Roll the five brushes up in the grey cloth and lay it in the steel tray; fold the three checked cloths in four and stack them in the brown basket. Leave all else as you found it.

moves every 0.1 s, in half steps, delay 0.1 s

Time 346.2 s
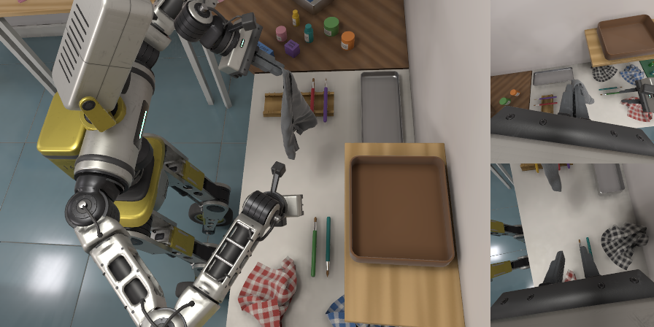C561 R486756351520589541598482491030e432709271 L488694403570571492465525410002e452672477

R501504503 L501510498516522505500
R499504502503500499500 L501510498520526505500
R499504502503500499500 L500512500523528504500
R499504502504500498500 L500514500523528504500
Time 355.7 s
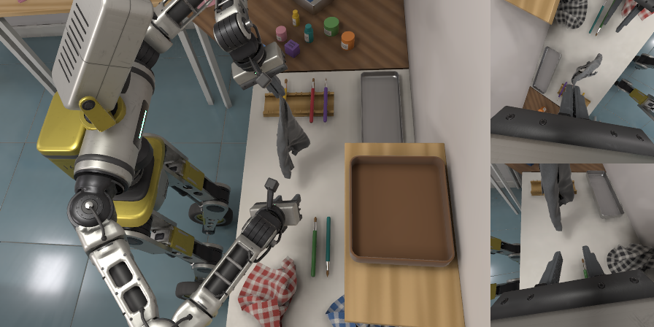C561 R485766358526572564596474490039e425720268 L486715403534594497407533482002e457679475

L500498500487464502500
L500500500487466502500
L500500500487466502500
L500500500487466502500
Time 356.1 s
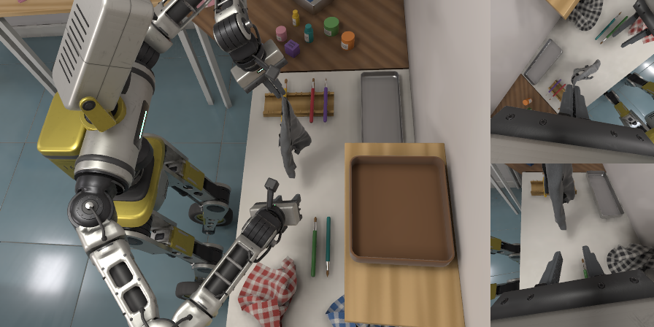C561 R485766358526572564596474490039e425720268 L486715403534594497416529455002e457678475

L500500500488466500500
L500500500487464499500
L500500500486464501500
L500500500487466502500
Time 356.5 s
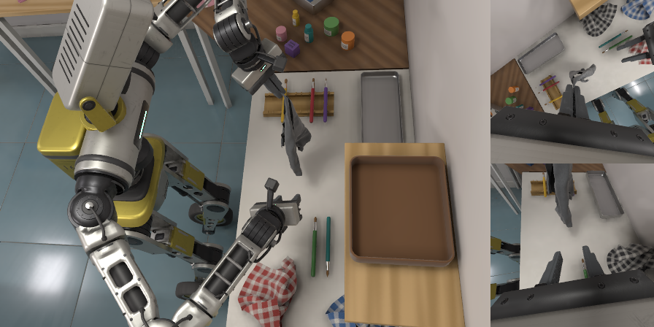C561 R485766358526572564596474490039e425720268 L486715403535594497431523432002e457678475

L500500500487466502500e497492501
L500500500487466502500
L500500500487466502500
L500500500487464502500
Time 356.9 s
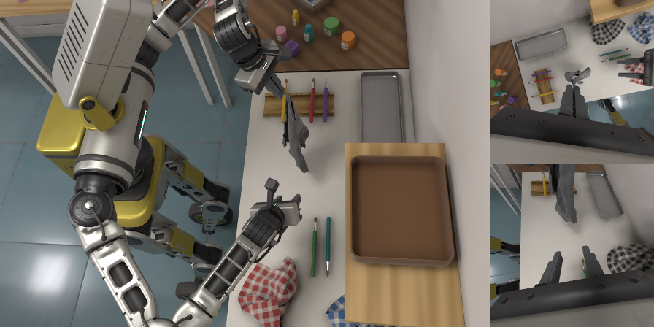C561 R485766358526572564596474490039e425720268 L486715403534594497454514412002e456677475

L500500500488464500500
L500498500488466500500
L500500500487466502500
L500500500486466501500
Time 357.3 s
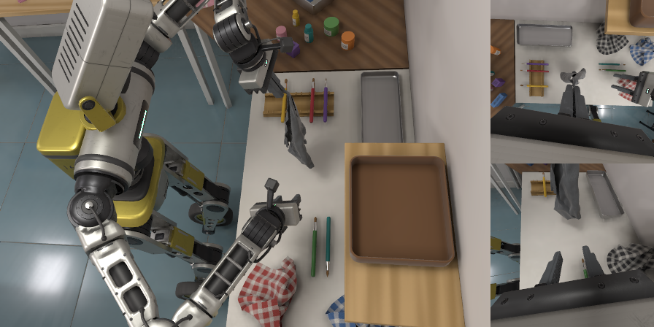C561 R485766358526572564596474490039e425720268 L486715403534594497476506403002e456677475

L500500500486466501500
L500500500487466502500
L500500500487464502500e496492500
L500500500488464500500
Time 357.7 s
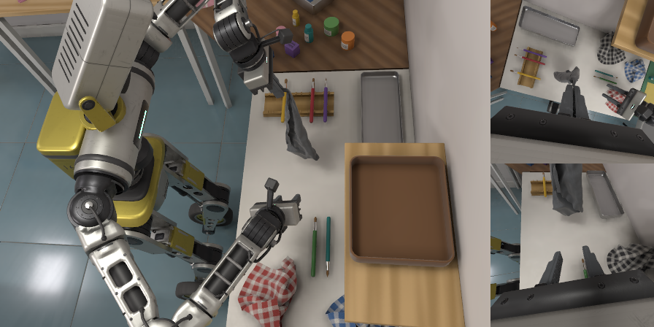C561 R485766358526572564596474490039e425720268 L486715403534594496502495400002e456677475

L500500500488466500500
L500500500487468502500
L500500500487468502500
L500500500490472501500
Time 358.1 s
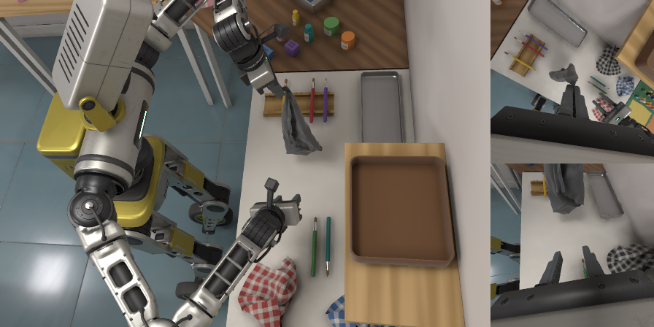C561 R485766358526572564596474490039e425720268 L486715403534594497531485406002e455676475

L500500500493478500500
L500500500495484501500
L500498500496490500500
hold
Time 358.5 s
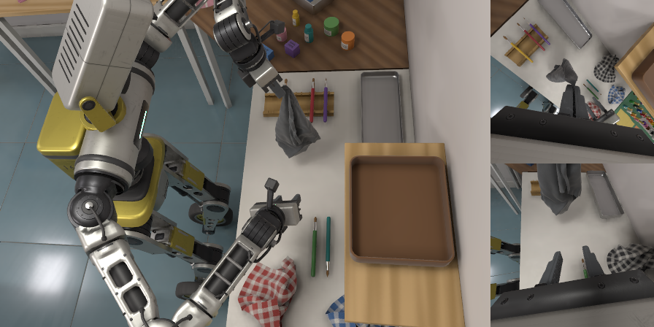C561 R485766358526572564596474490039e425720268 L486715403534594497544481412002e455676475

L500500500
hold
hold
hold
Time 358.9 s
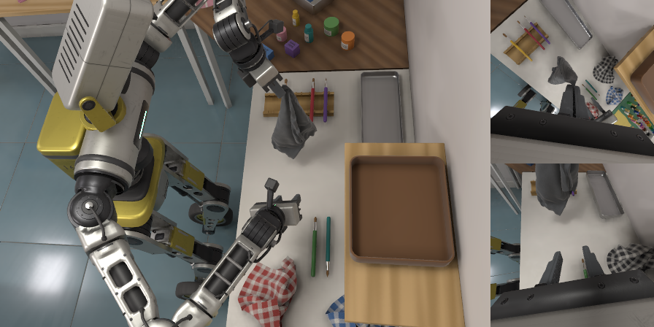C561 R485766358526572564596474490039e425720268 L486715403535594497546480413002e455676475

hold
hold
hold
hold
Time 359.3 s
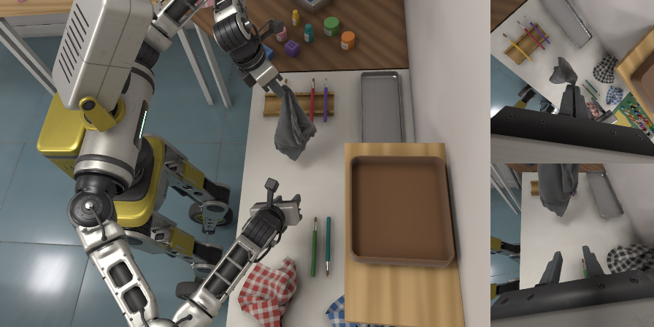C561 R485766358526572564596474490039e425720268 L486715403535594497546480413002e455676475

hold
hold
hold
hold
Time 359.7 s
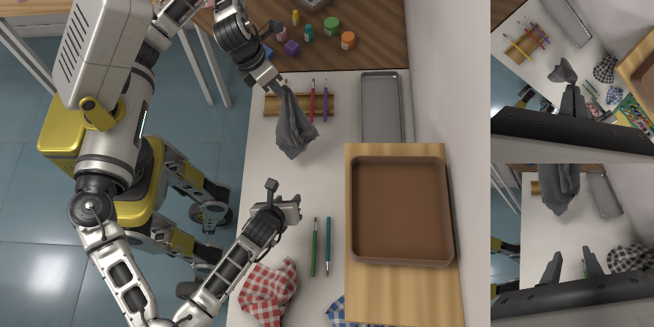C561 R485766358526572564596474490039e425720268 L486715403535594497546480413002e455676475

hold
hold
hold
hold
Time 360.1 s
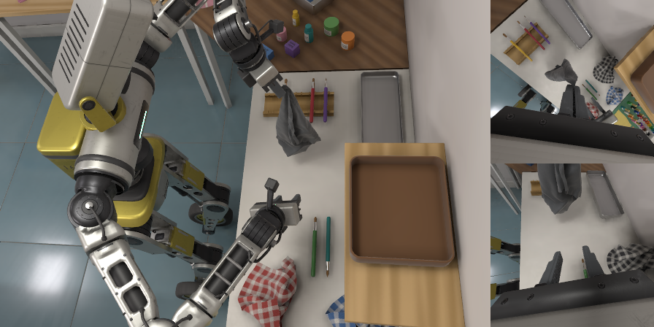C561 R485766358526572564596474490039e425720268 L486715403535594497546480413002e455676475

hold
hold
hold
hold
